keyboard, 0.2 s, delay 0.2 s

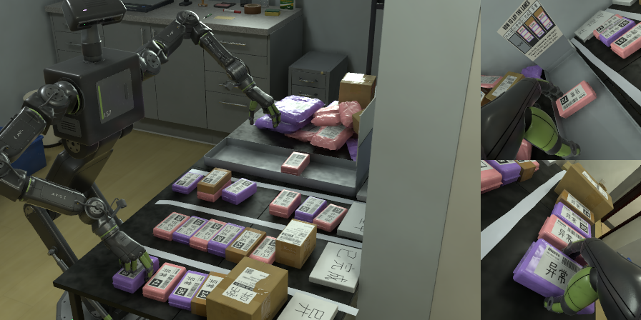R -317 1053 1377, 7 100 -3, 89 -7 -46, 64, tips 15 7 125, 24 86 125, 7 86 125, -10 43 56, -22 42 51. L 74 890 2083, 7 100 -3, -89 8 44, 84, tips 15 3 124, 24 -96 126, 7 -96 125, -10 -40 66, -21 -39 60. Base. Camera 1073, -1 45 89, 100 2 0

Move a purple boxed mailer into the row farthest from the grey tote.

R> x15 L> w1
